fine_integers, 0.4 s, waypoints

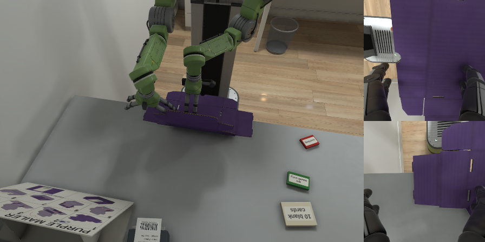R 540 -202 837, -18 -9 -98, -1 100 -9, 126, tips 19 -101 127, 18 100 130, -18 100 130, -18 -100 130. L 438 -33 807, 3 0 -100, 100 2 3, 126, tips 18 82 142, 18 -80 143, -18 -80 143, -18 83 142. Base. Camera 1117 86 1643, -55 -14 -82, -20 98 -3
54013,-20199,83689,3,-29569,1389,12610,1886,-10149,12735,1842,9951,13043,-1842,9964,13036,-1842,-9990,13018,43809,-3278,80690,21789,22282,348,12610,1845,8246,14177,1842,-7974,14347,-1842,-7991,14336,-1842,8283,14166,0,0,0

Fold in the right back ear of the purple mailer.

54728,-16780,82889,37,-29504,1336,12610,1842,-10084,12689,1842,10237,12852,-1842,10312,12787,-1842,-10215,12809,43696,-3117,80061,21986,22440,68,12610,1839,7967,14322,1842,-8000,14357,-1842,-7932,14350,-1842,7937,14375,-40,10,1
